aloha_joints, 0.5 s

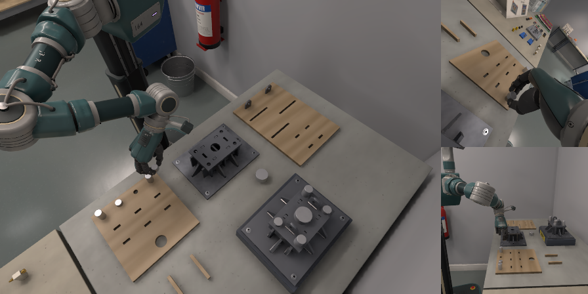R joints 88 67 -116 131 -122 107 -17, 351 -316 952, 1 -3 -100, -8 -100 3, 15, tips 15 32 124, 23 61 125, 7 62 125, -10 40 59, -21 40 53. Torso joints 775. Base. Camera 730 -512 1641, -30 44 -84, 85 53 -2
[1.540, 1.164, -2.031, 2.288, -2.130, 1.866, -0.291, 0.16, 0.015, 0.032, 0.124, 0.023, 0.061, 0.125, 0.007, 0.062, 0.125, -0.010, 0.040, 0.059, -0.021, 0.040, 0.053, 0.775, 0.000, 0.000, 0.000]

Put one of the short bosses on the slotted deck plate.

[1.558, 0.766, -1.931, 2.104, -1.869, 1.931, -0.118, 0.00, 0.016, 0.043, 0.121, 0.022, 0.055, 0.123, 0.006, 0.056, 0.123, -0.011, 0.042, 0.057, -0.021, 0.041, 0.051, 0.774, 0.000, 0.000, 0.000]
